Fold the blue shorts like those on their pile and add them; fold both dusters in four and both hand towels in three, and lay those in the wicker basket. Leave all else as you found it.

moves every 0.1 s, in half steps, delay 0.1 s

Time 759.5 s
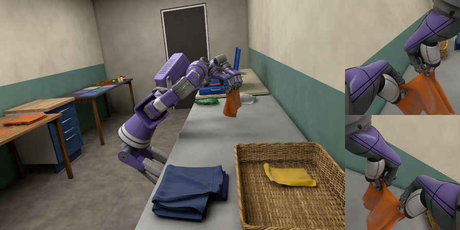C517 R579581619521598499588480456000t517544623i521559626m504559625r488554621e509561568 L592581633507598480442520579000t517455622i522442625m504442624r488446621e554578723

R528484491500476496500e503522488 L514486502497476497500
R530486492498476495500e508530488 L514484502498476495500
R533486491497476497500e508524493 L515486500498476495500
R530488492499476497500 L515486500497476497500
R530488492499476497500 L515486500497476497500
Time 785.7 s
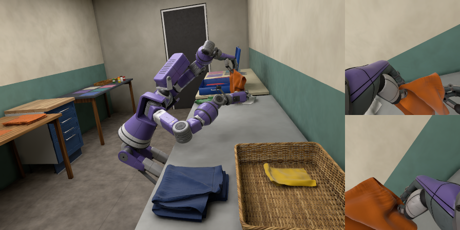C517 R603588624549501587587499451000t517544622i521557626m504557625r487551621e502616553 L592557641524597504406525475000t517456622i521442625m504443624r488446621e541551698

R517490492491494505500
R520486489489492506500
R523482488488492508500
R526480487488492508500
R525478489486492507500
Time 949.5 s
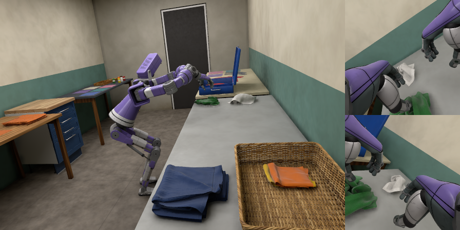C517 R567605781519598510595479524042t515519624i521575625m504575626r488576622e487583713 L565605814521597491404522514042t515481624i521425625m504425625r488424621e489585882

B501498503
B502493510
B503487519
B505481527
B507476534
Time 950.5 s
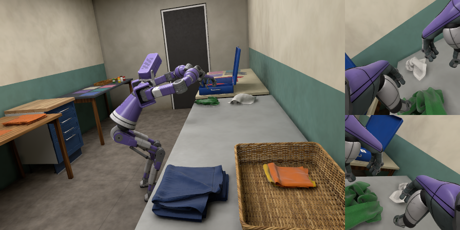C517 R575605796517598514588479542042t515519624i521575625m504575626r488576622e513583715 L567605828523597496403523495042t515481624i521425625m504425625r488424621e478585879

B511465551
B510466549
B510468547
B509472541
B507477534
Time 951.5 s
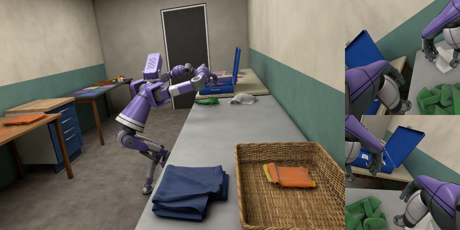C517 R583606818513598518574479563042t515519624i521575625m504575626r488576622e541583722 L566605847523597502407522470042t515481624i521425625m504425625r488424621e468585874

hold
hold
hold
hold
hold
R500502500 L498502499500498500500
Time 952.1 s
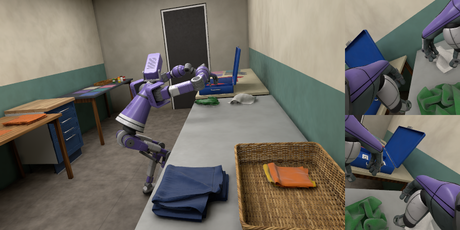C517 R583605818513598518574479563042t515519624i521575625m504575626r488576622e541583722 L566605847523597502407522470042t515481624i521425625m504425625r488424621e468585874

R503504499 L495504498499494502500
R504510500497498501500 L491510496498488504500
R507514499497498503500i500499500r500499500 L486514492498484504500i500501500m500501500
R509518500496496505500 L481518489498478504500
R512522499494496504500t500501500m500499500 L477522487498472505500t500499500r500501500
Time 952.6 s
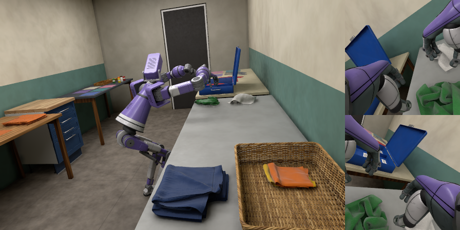C517 R584608818511598516574481564041t515519624i521575625m504575626r488575622e541584723 L564608846521598503410520461041t515481624i521425625m504425625r488424621e469585874

R512524499495496502500 L475524487495470506500
R512524497494496504500 L475526487495468506500
R512524497494496504500 L475524487497470507500
R512526499494496504500i500499500m500499500r500499500 L475524487497470507500r500501500
R512526499494496504500 L475526487497468507500i500501500m500501500e514496484
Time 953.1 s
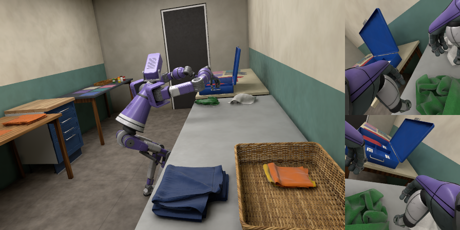C517 R587614817507599511572487568040t515519624i521574625m504574626r488575622e542586725 L557614843515599504423514437040t515481624i521426625m504425625r488425621e472585871

R512524499494496504500t500501500 L475526487496468509500i501500500
R512524499494496504500 L475524487497470507500t500496500i500502500m500501500
R512524499494496504500m500499500r500499500 L475524487497470507500t500499500i500501500
R514526498494496504500i500499500 L474526486497468507500t500496500i500502500m500501500e515496481
R513524500495494502500t500501500 L475526488494468508500t500501500i500501500r500501500e514484480
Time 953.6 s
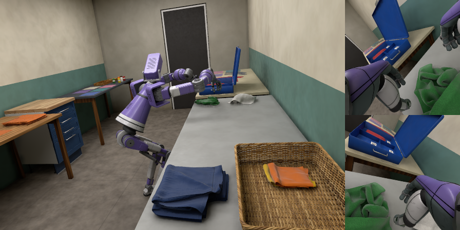C517 R590621816503600506570494572038t515520624i521573625m504573626r488574622e543588728 L550621839508600503444507418037t515479624i521427625m504427625r488426621e476586867

R512524499495494502500 L475524488495470506500e510482483
R510522498494496504500 L476522489497472507500e510480483
R510520498 L479520488498476505500e507480481
R509516500497498503500 L484516493498480505500e504482486
R506510501 L488510492498486504500t500499500e503482488
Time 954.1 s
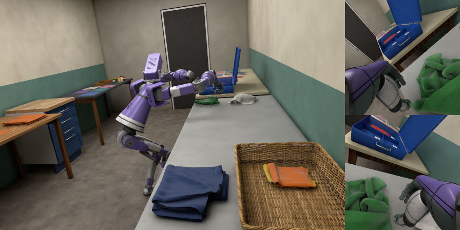C517 R593627816501600501567499574037t515521624i521573625m504573626r488573622e543591731 L544627836502600501466502406037t515479624i521428625m504427625r488427621e478582862

R502510501497498501500 L493508497498492504500e502486492
R503502499 L498502499499496502500
L500500500
hold
hold
R500502500500502500500 L499502497
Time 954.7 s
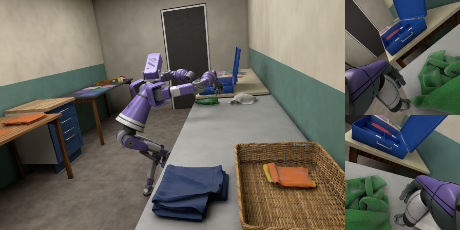C517 R594628816500600500566500575037t515521624i521573625m504573626r488573622e543591732 L543628835500600500472500404036t515479624i521428625m504427625r488427621e479579861

R504506502500506500500 L499506493e501488494
R507512503500512500500 L501512489500498500500e503486488
R510518502500518500500t500501500m500499500r500499500 L500516487e505492489
R512524503500524500500i500499500 L499524484500496500500e509506489
R511528505500528500500i500499500 L499528482498496499500
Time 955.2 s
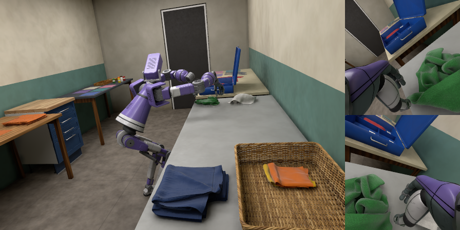C517 R595631816500600500574500568036t515521624i521573625m504572626r488573621e543591733 L542631833500600500473500404036t515479624i521428625m504427625r488427621e480577859

R509534504500530500500t500501500 L500532485498496499500
R507530503501528498500 L501532489500496500500
R504532502500520500500 L499534493
R500530500500512500500 L499534497500498500500
R500526500500506500500 L500528500
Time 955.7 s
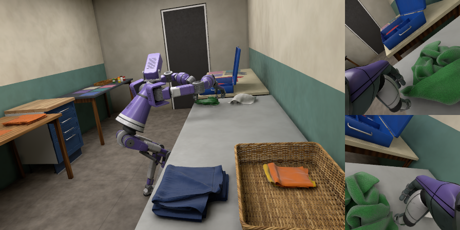C517 R597640817500600500587500549035t515522625i521572625m504572626r488572621e543594736 L542640830500600500476500403036t515479624i521428625m504427625r488427621e483582857

R500522500 L500524500
R500514500500502500500 L500516500
R500510500 L500510500
hold
L500502500
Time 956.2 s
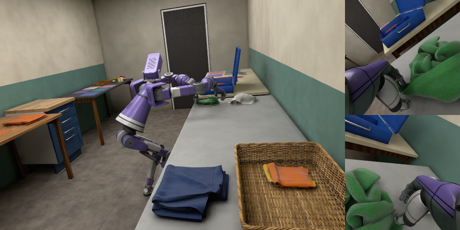C517 R597644817500600500588500547035t515522625i521572625m504572626r488572621e543596737 L542644830500600500476500403036t515479624i521428625m504427625r488427621e483585857

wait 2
R500502500 Lt500498500i500502500m500503500r500502500
R502504501 L499502497t500497500m500501500r500506500
R502506501 L497504497t500499500m500502500r500501500
R502506501500498500500 L497504497t500496500i500505500m500505500r500504500
Lt500496500r500503500
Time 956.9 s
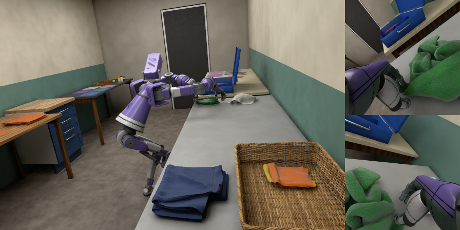C517 R597644817500600500588500547035t515522625i521572625m504572626r488572621e543596737 L542645829500600500476500403032t515477624i521430625m504429625r488431621e483585857

R500504500 Lt500496500i500505500m500505500r500504500
R500504500 Lt500496500i500503500m500504500r500504500
R500504500 Lm500501500r500506500
R500504500 Lt501490498i500505499m500503499r500506500
Lt501484495i500510497m500505498r500505500
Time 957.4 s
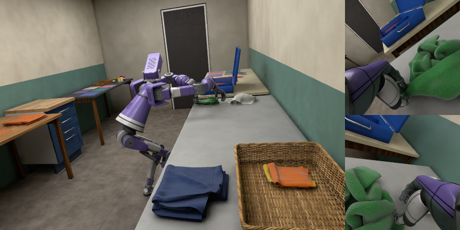C517 R597645817500600500588500548035t515522625i521572625m504572626r488572621e543597737 L542645829500600500476500403020t515471624i521436625m504436625r488436621e483585857

R500504500 Lt501483495i499510497m500506498r500503500
Li499507498r500503500
R500504500 Lm500503500
Lt501493498i500506499m500503500r500502500
R500504500 Lt501492497i500507498r500502500
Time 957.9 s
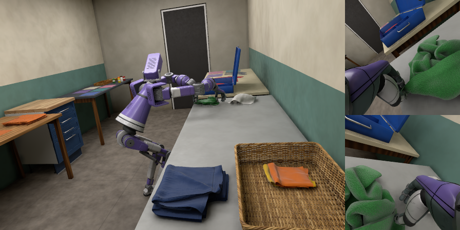C517 R597646817500600500588500548035t515522625i521572625m504572626r488572621e543597737 L542645829500600500476500403002t516459621i520443624m504441624r488442621e483585857

L500502500t501491497i500508498m500503499r500503500
R500504500 Lm500503499
hold
R500502500 Lt501490496i500508497m500503499r500502500
Li500509497
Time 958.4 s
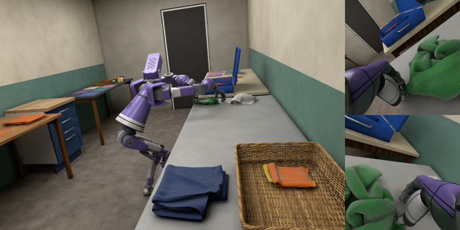C517 R597647817500600500588500548035t515522625i521572625m504572626r488572621e543598737 L542645829500600500476500403000t516459622i521443624m504444624r488445621e483585857

R500502500
hold
Lt501489496m500503499
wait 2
R500502500 Li499509497r500501500
R500504500 Lt501489496
R500506500 Lm500503499
